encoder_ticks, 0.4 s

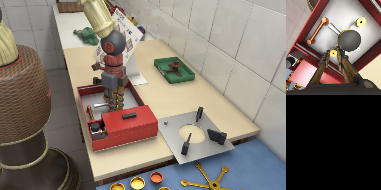R joints 25 16 39 95 0 30 10, 499 -220 53, 0 0 -100, 58 81 0, 24. Torso joints 250. Base. Camera 474 -925 632, 15 80 -58, 99 -15 5
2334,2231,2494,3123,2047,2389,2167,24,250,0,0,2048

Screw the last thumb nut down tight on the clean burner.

2331,2231,2495,3123,2047,2389,2811,21,250,0,0,2048
